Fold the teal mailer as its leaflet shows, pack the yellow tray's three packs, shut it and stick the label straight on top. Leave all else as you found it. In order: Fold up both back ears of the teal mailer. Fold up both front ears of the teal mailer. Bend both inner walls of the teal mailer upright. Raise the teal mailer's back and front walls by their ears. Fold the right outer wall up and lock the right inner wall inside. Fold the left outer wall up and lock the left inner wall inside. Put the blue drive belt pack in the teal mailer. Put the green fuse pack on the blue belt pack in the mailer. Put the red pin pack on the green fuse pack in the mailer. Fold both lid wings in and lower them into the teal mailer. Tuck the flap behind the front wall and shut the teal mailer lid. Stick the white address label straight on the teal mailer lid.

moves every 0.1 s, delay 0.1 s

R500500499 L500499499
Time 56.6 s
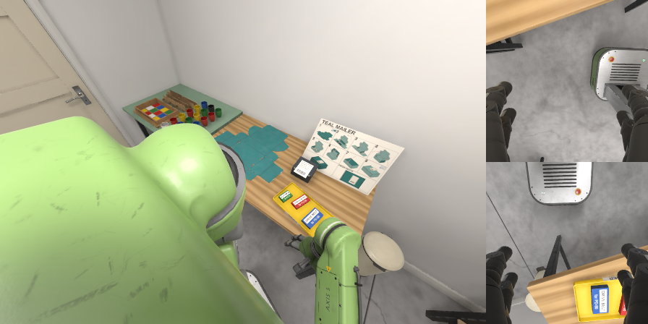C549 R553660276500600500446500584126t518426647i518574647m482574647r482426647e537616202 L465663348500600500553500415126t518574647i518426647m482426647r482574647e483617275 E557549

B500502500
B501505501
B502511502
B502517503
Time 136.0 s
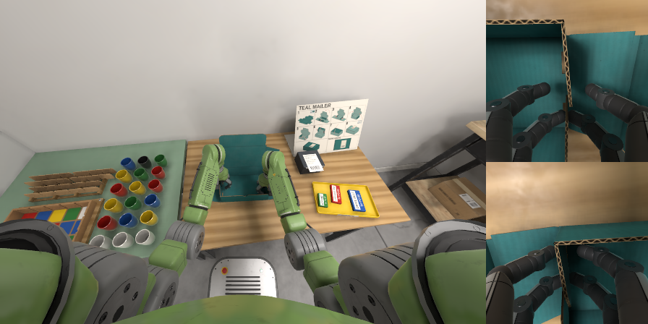C554 R528688341500600500400500499023t519481645i518520647m482508645r482494643e543629266 L470685348500600501400500499040t519529645i518472646m482493644r482507644e455631272 E500554

R498504495500501500500 L497504501
R499504496 L498504500499501500500
R499504497499501500500
hold
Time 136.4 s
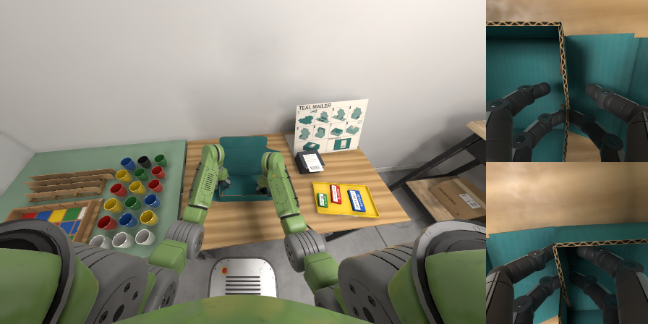C554 R528688340500600501400500500023t519481645i518520647m482508645r482494643e543629265 L469685348500600501400500500040t519529645i518472646m482493644r482507644e455631272 E500554

hold
hold
R501503497
R502503497500499500500
R503503497
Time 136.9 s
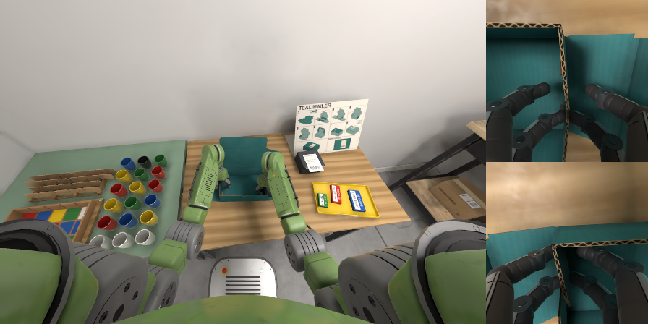C554 R528688340500600501400500501023t519481645i518520647m482508645r482494643e543629265 L469685348500600501400500500040t519529645i518472646m482493644r482507644e455631272 E500554

R504504497499498499500
R504504498
R503503498
R502503497500500500500
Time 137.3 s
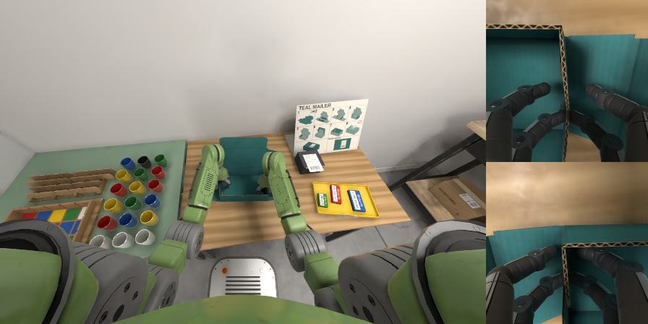C554 R529688340500600500400500498023t519481645i518520647m482508645r482494643e544629264 L469686348500600501400500500040t519529645i518472646m482493644r482507644e455631272 E500554

hold
hold
R500503498
Lt500493501i500510500m500511493r500489493
Lt500483501i500511500m500515492r500485492
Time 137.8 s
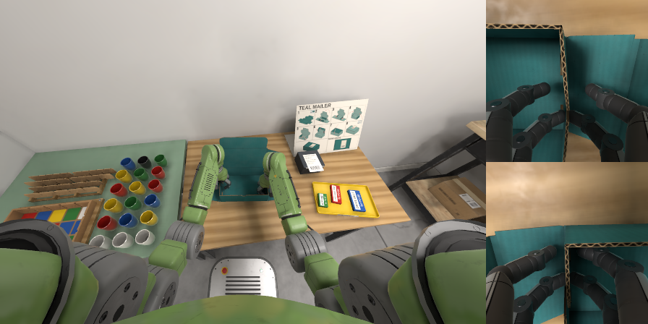C554 R529688340500600501400500498023t519481645i518520647m482508645r482494643e544629264 L469686348500600501400500500040t519529645i518472646m482493644r482507644e455631272 E500554

Lt500483500i500512500
Lt500481498i500512499
Li500513498
Lt500492498i500513497
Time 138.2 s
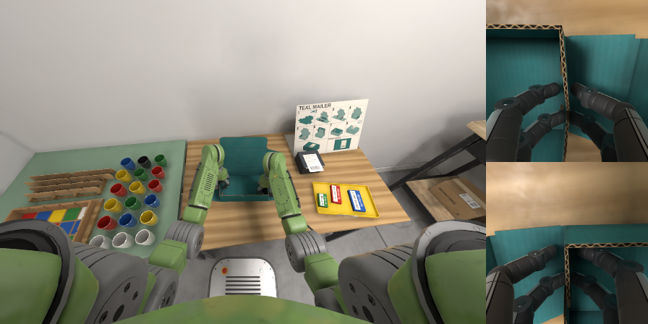C554 R529688340500600501400500498023t519481645i518520647m482508645r482494643e544629264 L469686348500600500400500500006t519508645i518486646m482493643r482507643e455631272 E500554

Li500510497
Lt499494497i500515494
hold
Lt500496498i500507497
Lt500493497i500511495
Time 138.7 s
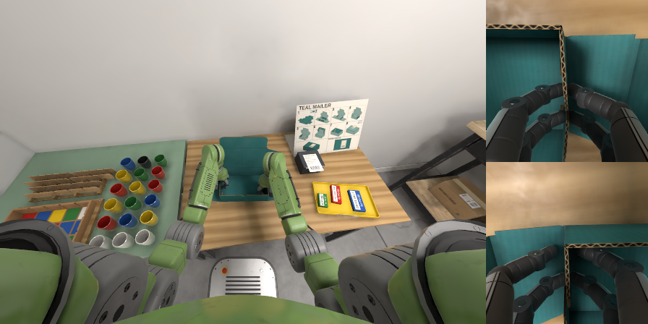C554 R529688340500600501400500498023t519481645i518520647m482508645r482494643e544629264 L469686348500600500400500500000t519506645i518492645m482493643r482507643e455631272 E500554

Lt500490496i500516492
Lt499487494
Rt500501500m500492496r500508496 Lt499484492
R500502498t500501500m500497499r500503499 Lt499483491
Rt500499500i500501500m500501500r500499500 L499503500t500482491
R499500499t500498500i500502500m500501500r500499500 L499504500
R498497500t500497500i500503500m500502500r500498500 L499505499
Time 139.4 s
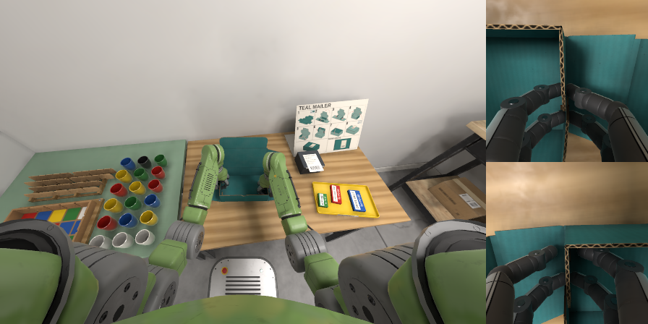C554 R529689340500600500400500498023t519481645i518520647m482510645r482493644e544629264 L469686348500600500400500500000t518503645i518490646m482493643r482507643e455631272 E500554

R498487504t500496500i500503500m500502500r500498500 L498506499
R498476509t500493500i500506500m500507500r500492501
R500463512500497500500t500488501i500511500m500518501r500480502 L498507499
R502454512501493500500t500486501i500513500m500522502r500476503
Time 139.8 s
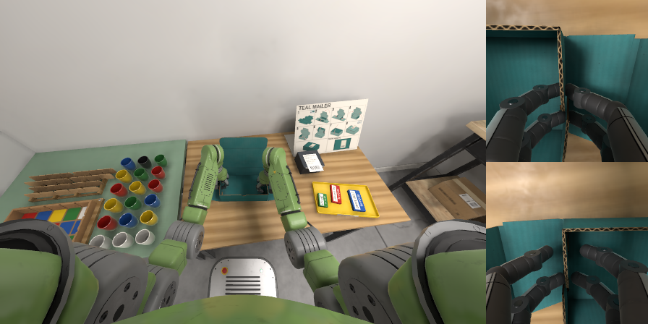C554 R528682343500600500400500498034t519475646i518525647m482514645r482488644e543628267 L469686348500600501400500500000t518502645i518489646m482493643r482507643e454631273 E500554

R506450507502485499500t500491501i500509500
R511452502503477499500t500497500i500504500m500511501r500489501
R518461499503471499500r500495500
R525472499502468498500
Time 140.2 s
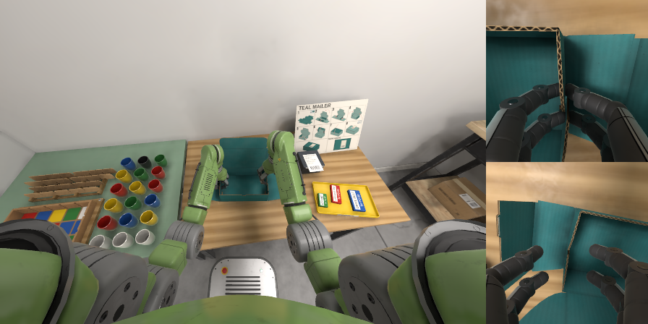C554 R532661345500600504404501472054t519465646i518535647m482534647r482467647e543620269 L469686348501600501400500500000t518502645i518489646m482493643r482507643e455631273 E500554

R532485500502466497500
R537495502501465497500r500499500
R539499503501465497500
R540500503502465497500
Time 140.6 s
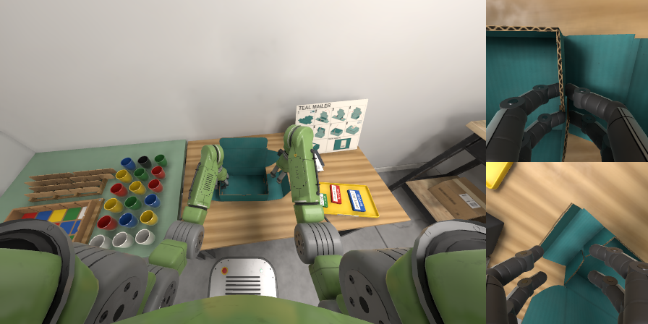C554 R546656346500600507429505430054t519465646i518535647m482535647r482465647e547615267 L469686348500600501400500500000t518502645i518489646m482493643r482507643e454631273 E500554

R540501503502466497500
R538502503502467497500e509492500
R532507504502470497500 Le500501501
R524514505502475497500
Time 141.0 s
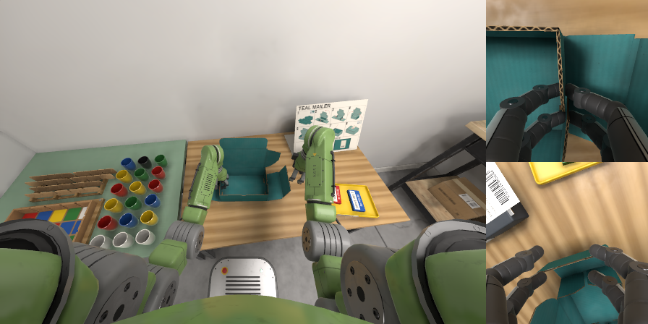C554 R563657347499600510470509405054t519465646i518535647m482535647r482465647e551613267 L469687348500600501400500500000t518502645i518489646m482493643r482507643e454632273 E500554

R514525506503483497500
R506533508504491498500
R500539506504497499500
R498540504504501499500
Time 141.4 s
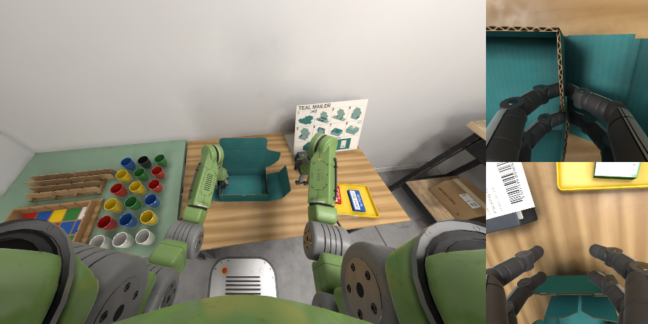C554 R568668350500599513492513401054t519465646i518535647m482535647r482465647e553616267 L469686348500600501400500500000t518502645i518489646m482493643r482507643e454632273 E500554

R497540502505503500500e497514490
R496537501505504500500
R497529500504503500500
R498518500503502500500
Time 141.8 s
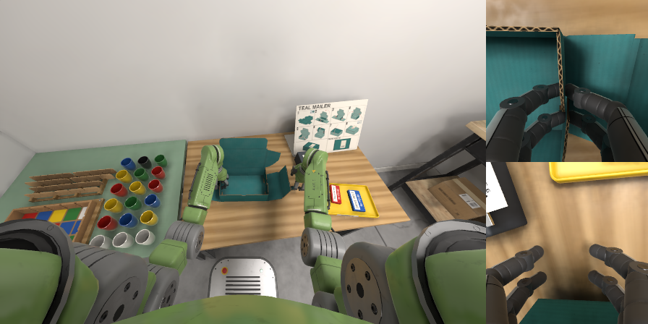C554 R568686351501598519489519403054t519465646i518535647m482535647r482465647e552623264 L469687348500600501400500500000t518502645i518489646m482493643r482507643e454632273 E500554

R498508500
hold
R499500499
hold
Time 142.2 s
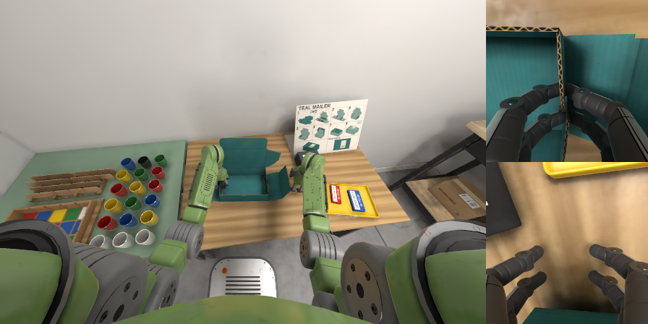C554 R567688351501598521488521403054t519465646i518535647m482535647r482465647e552624263 L469687348500600501400500500000t518502645i518489646m482493643r482507643e454632273 E500554

R499500500501501500500
R494498501504502499500
R488497501508504499500 L499507499
R482495502513506499500
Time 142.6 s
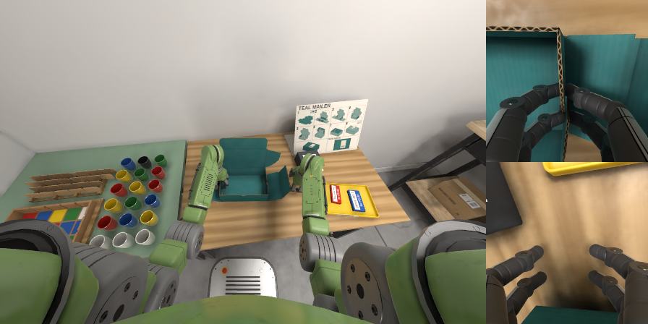C554 R566687352502597525486525404054t519465646i518535647m482535647r482465647e551624262 L469687348500600501400500500000t518502645i518489646m482493643r482507643e454632273 E500554

R478495503517508499500 L498508499499501500500
R476493504519508499500
R477493504520506498500
R479493505521505497500
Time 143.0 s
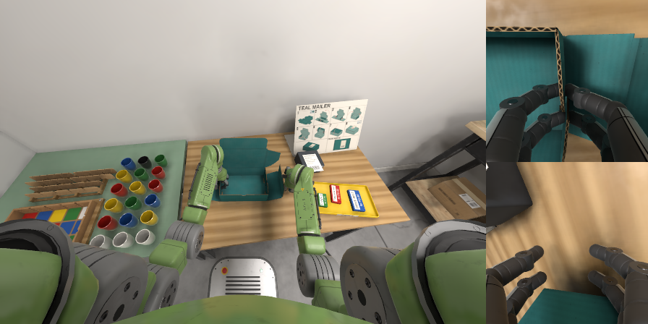C554 R557684354507588547477547415054t519465646i518535647m482535647r482465647e548628250 L468687349500600501400500501000t518502645i518489646m482493643r482507643e454632273 E500554

R479495503522503497500
R478493503521496495500 L499508499
R475490501519490492500 Lt501500499
R473490500517486488500 L500507498t501500498
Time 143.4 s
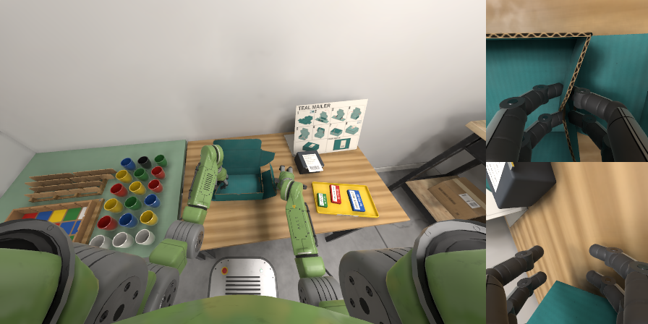C554 R549679357510570571483571432054t519465646i518535647m482532647r482465647e548631237 L468687349500600501400500501000t518503645i518489646m482494643r482508644e454632273 E500554

R472493500514483485500m500506499 Lt501499496r500483492
R473496500511482481500m500508499 Lt501493494i500510495
R474499499508482479500m500509499 Lt501487493i500507497
R477500499506483477500m500509500 Lt501484493i499506498
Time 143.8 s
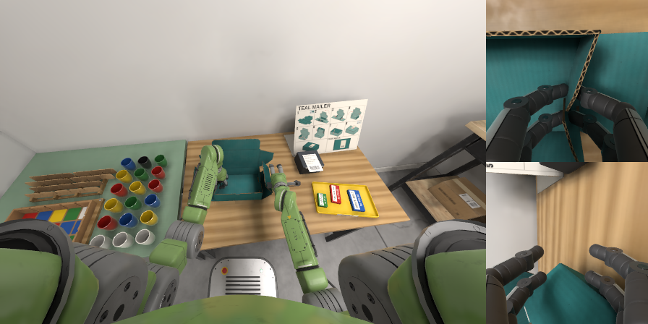C554 R538674357503556583517582445054t519465646i518535647m482533646r482465647e550631230 L468687349500600501400500501000t519509645i518495644m482494643r482508644e454632273 E500554

R480494500506483477500 Li499506498
R485496500504484478500
R490499499502487479500
R494501499501490483500m500498500
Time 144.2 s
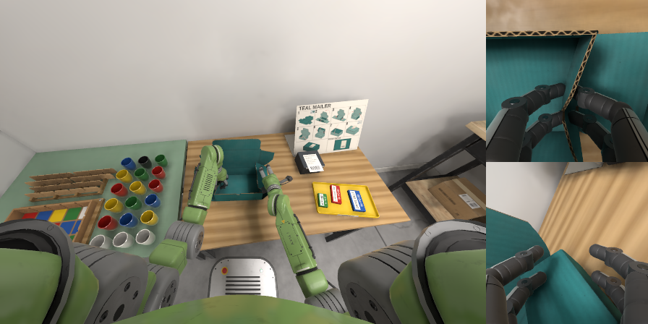C554 R531672357499550587555573459054t519465646i518535647m482539646r482465647e552631229 L468687349500600501400500501000t519506644i518492645m482494643r482508644e455632273 E500554

R496501499500493488500m500497500
R498500500500496493500m500496500
hold
hold
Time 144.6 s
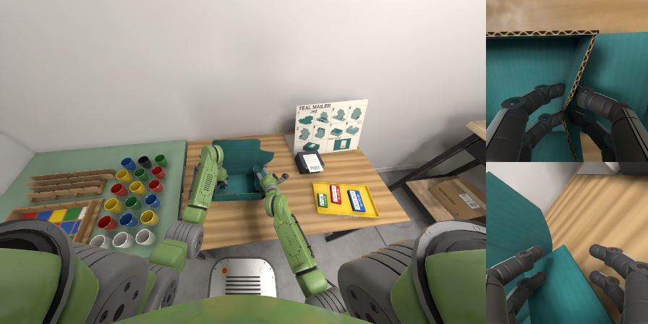C554 R529672356499550587569563464054t519465646i518535647m482536646r482465647e552631229 L468687349500600501400500501000t519506644i518491645m482494643r482508644e455632273 E500554

hold
hold
hold
R500501501
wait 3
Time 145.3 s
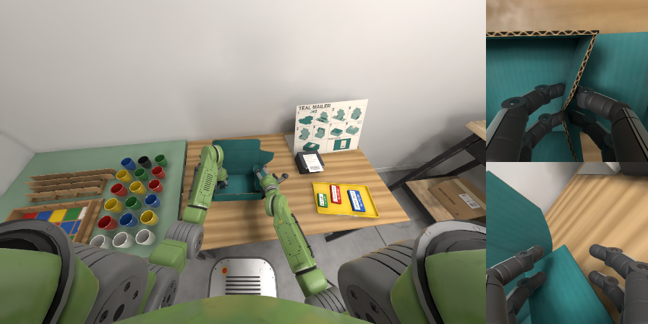C554 R529672357499550587569563464054t519465646i518535647m482535646r482465646e552631229 L468687349500600501400500501000t519506644i518491645m482494643r482508644e455632273 E500554

R498500500
R496500501500499500500
R493500502500498500500
R490500502500498499500 L501507498
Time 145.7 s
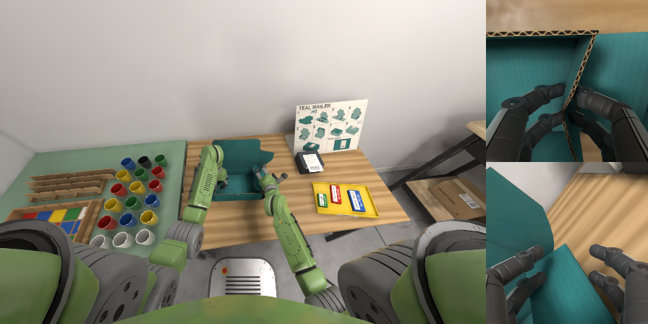C554 R528672357499550587569563465054t519465646i518535647m482535646r482465646e552631230 L468687349500600501400500501000t519506644i518491645m482494643r482508644e454632273 E500554

R489500502500497497500
R489501502500496496500r500501500
R489501502500495493500m500497500
R488501502500494490500m500497501
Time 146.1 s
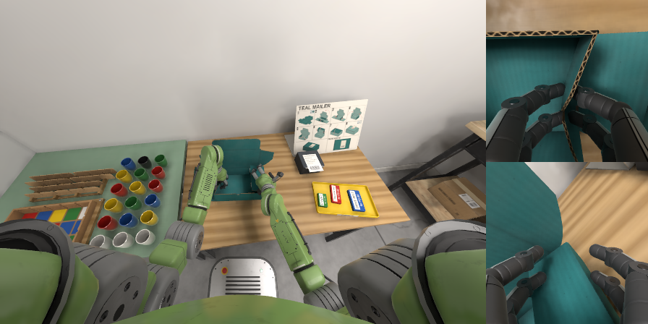C554 R524672358497550587574560469054t519465646i518535647m482538646r482465646e552631232 L468687349500600501400500501000t519506644i518491645m482494643r482508644e454632273 E500554

R489502501500494491500m500495501 L499507498
R491502501500495493500 L497507498
R494501501500498496500m500492500 L493507498498499500500
Rm500491499 L489507498
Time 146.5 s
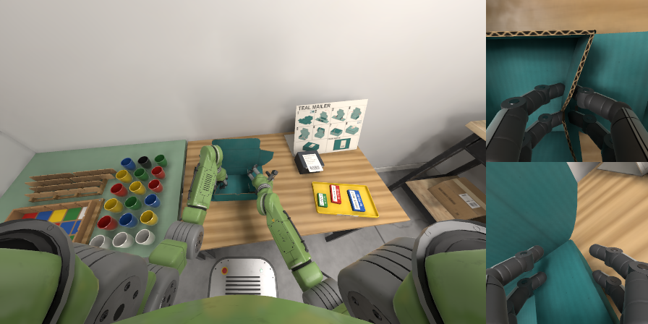C554 R520673358497550586583550474054t519465646i518535647m482540647r482465647e551631234 L467687349500600501400500501000t519505644i518491646m482494643r482508643e454632273 E500554

R498501501500500500500m500490499 L487507499498499500500
Rm500490499 L486507499499499500500
Rm500492499 L488507499499498500500
L491507499
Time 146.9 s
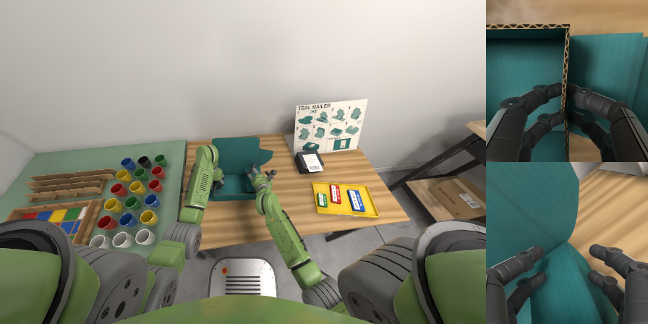C554 R519673358497550587583549474054t519465646i518535647m482534647r482465647e551631234 L462687349500600501400500499000t519503643i518489646m482493643r482506643e453632273 E500554

L495507500
hold
hold
R500501500t500505500i500494500m500498500r500506500
R500502501500499499500t500511500i500489500m500499500r500511500
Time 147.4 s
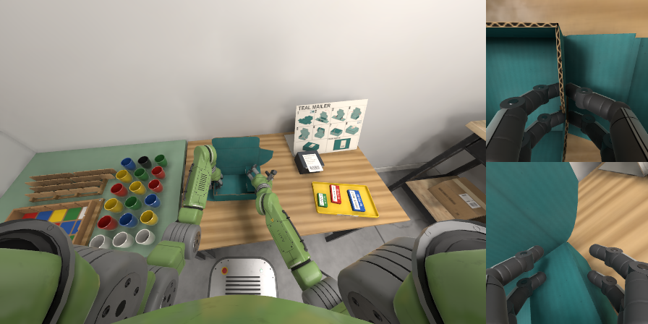C554 R519673359497550587583550474054t519465646i518535647m482534647r482465647e551631234 L461687349500600501400500498000t519503643i518489646m482493643r482506643e452632272 E500554

R501503501500498498500t500504500i500494499m500493499r500507499
R501504501500498497500t500511497i500482495m500477494r500520495
R501505501500497494500t500520492i500469486m500461485r500534486
R500505502500495491500t500527488i500461480m500455478r500542479
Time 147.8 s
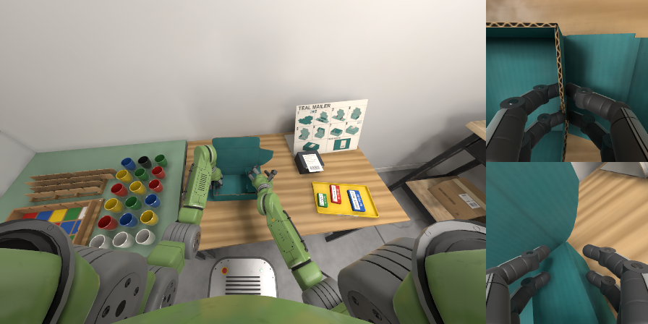C554 R520674359496550587585548476036t519473646i518525646m482530646r482471646e551631234 L461687349500600501400500498000t519503643i518489646m482493643r482506643e452632272 E500554

R498504502501492487500t500518491i500474486m500462481r500532484
R496504501501491485500t500486507i500522511m500508505r500486507
R495505501501490484500m500512506r500482508 L498507498
R495506501501490483500m500514506r500480508
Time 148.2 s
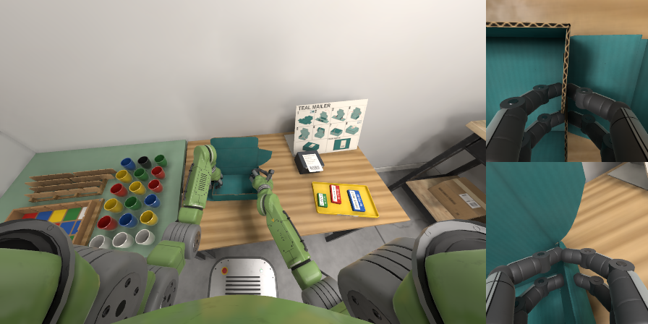C554 R520676359496550587594532486000t518489640i518502637m482515642r482489641e551631234 L461687349500600501400500498000t519503643i518489646m482493643r482506643e452632272 E500554

R496508501501491483500t500495502m500510503r500486504
R497507501501491484500m500501500
R498506501500493488500i500501500m500497499
R499505502500495492500r500502500
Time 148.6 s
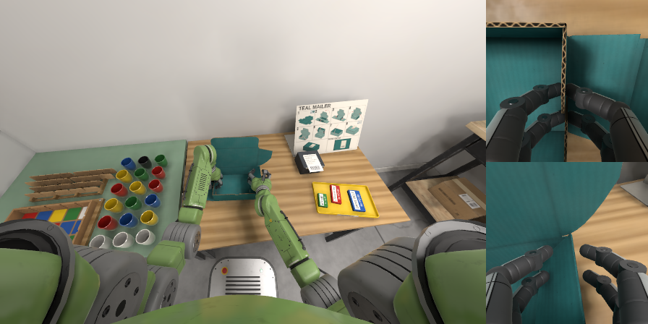C554 R519679359496550587600509499031t519476647i518523647m482528648r482468649e551631236 L461687349500600501400500498000t519503643i518489646m482493643r482506643e452632272 E500554

R501505502r500504499
R502504503499499498500r500506498
R502505504496500498500r500507498
R503506506492500498500r500508498
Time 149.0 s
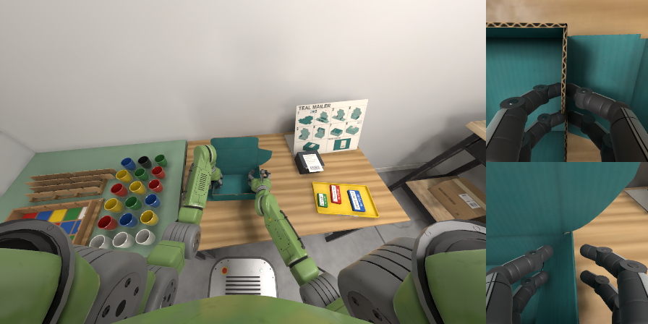C554 R519681360496551586600501504032t519476647i518524647m482525647r482468649e550631237 L461687349500600501400500498000t519503643i518489646m482493643r482506643e452632272 E500554

R504508507490500499500r500508498
R504509507489500500500r500508498
R504508506490500500500r500509498
R504507504492500499500r500510499
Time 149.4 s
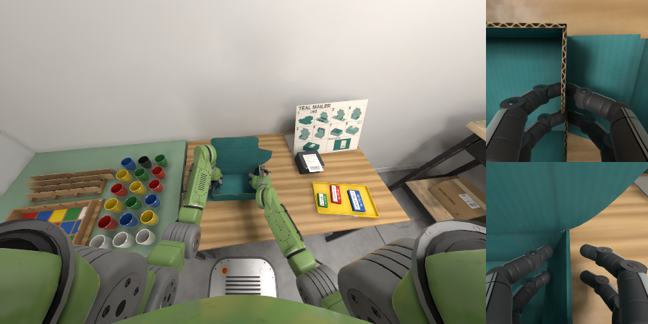C554 R520683362496561579600501504032t519476647i518524647m482524647r482471647e548629242 L461687349500600501400500498000t519503643i518489646m482493643r482506643e453632273 E500554

R503506502r500511499
Rr500511499
Rr500512499
hold
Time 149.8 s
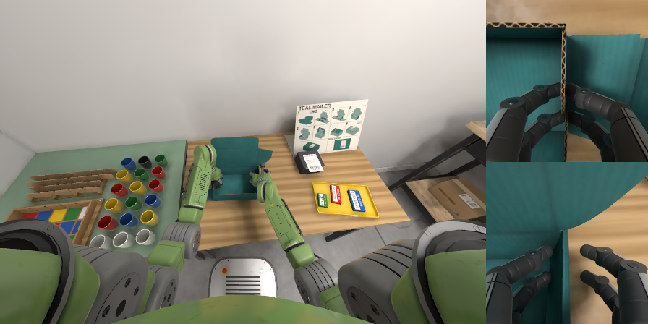C554 R520685363496566575600501505032t519476647i518524647m482524647r482473647e547628245 L461687349500600501400500498000t519503643i518489646m482493643r482506643e453632273 E500554

Rr500512498
Rr500512498
Rt500501500i500498500m500498500r500509499
R502502501500500500500t500504499i500495498m500495498r500508498
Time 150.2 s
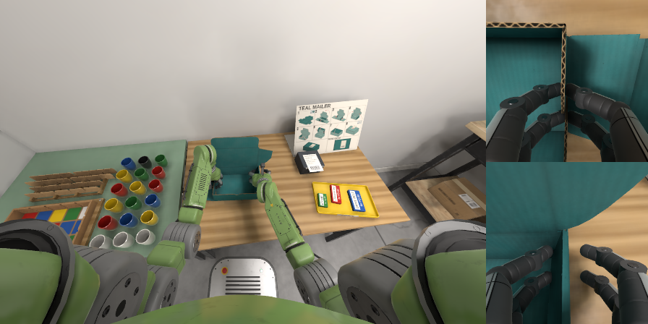C554 R520685363496566575600501505032t519476647i518524647m482524647r482474647e547628245 L461687349500600501400500498000t519503643i518489646m482493643r482506643e453632273 E500554

R501502501500499501500t500509497i500487496m500487496r500514496 L499506498
R500502501501498501500t500514495i500481493m500481493r500521493 L498504498
R500502500503498501500t500498501i500503501m500503501r500503500 L497502498
R500503499504499501500i500509503r500500501 L497501499
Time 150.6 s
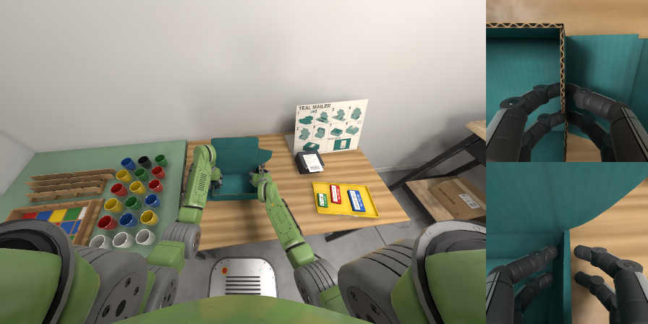C554 R520685363494566575600502506013t519484644i518514644m482514644r482478645e547628245 L461687349500600501400500498000t519503643i518489646m482493643r482506643e452632272 E500554

R500505498504499501500t500491503i500511504m500511504 L496500499
R500507498504499500500t500497501i500506502m500505502r500501501 L497500499499499500500
R501510498504500500500i500501500m500501500 L498501499
R501513497505500500500m500499500
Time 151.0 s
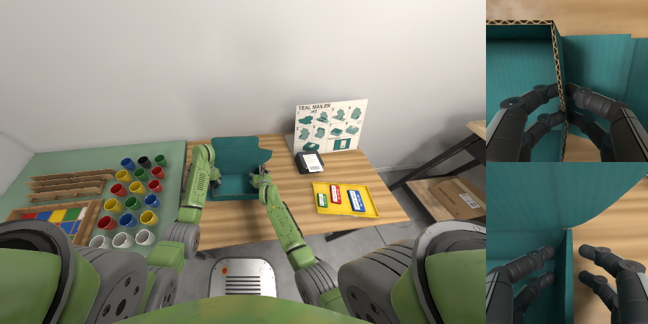C554 R519685363492563577600503508029t519478647i518523647m482523647r482477647e547629243 L460687349500600500400500498000t520503643i518489647m482492644r482506643e452632272 E500554

R502514497505501500500r500502500
R502515497
Rr500503499
hold
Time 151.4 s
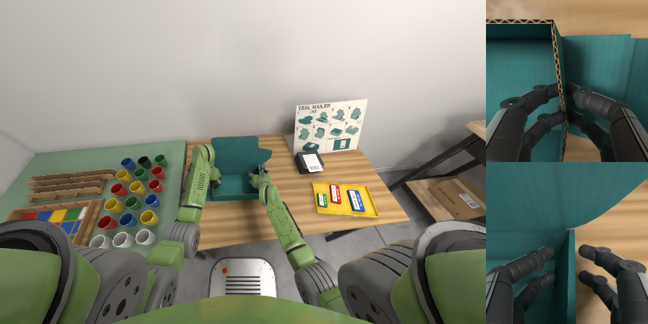C554 R518686364490563577599504510028t519478647i518522647m482522647r482477647e547629244 L459687349500600500400500497000t520503643i518489647m482492644r482506643e452632273 E500554

hold
hold
hold
hold
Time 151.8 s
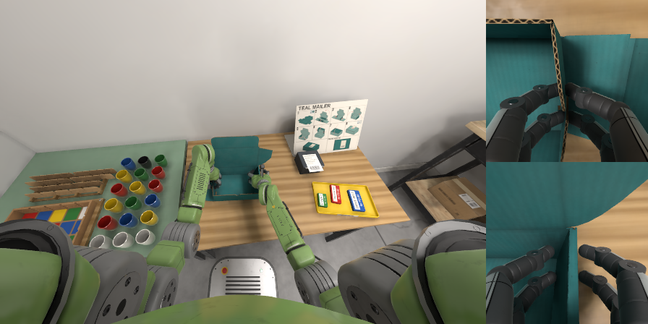C554 R518686364490563577599504510028t519478647i518522646m482522647r482478647e547629244 L460687349501600500400501497000t520503643i518489647m482492644r482506643e452632273 E500554

R505509498505502499500t500503500i500497500m500497500r500503500
R505507498503502499500t500505500i500495500m500494500r500505500 L498501500
R504503499500503498500t500505500r500505500
R503499500499503498500t500505500i500495500m500494500r500499500 L497501500
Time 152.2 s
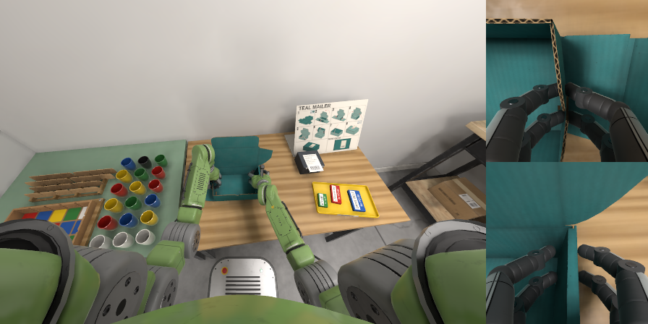C554 R519687363492564576600503508024t519480647i518520647m482520647r482480647e547629244 L460686349501600500400501497000t520503643i518489647m482492644r482506643e452632272 E500554

R501497501499502498500t500505500i500495500m500494500r500499500
R500496500500502499500t500505500i500495500m500494500
Rt500501500i500495500m500494500 L498500499
R500498499501500500500i500495500m500497499
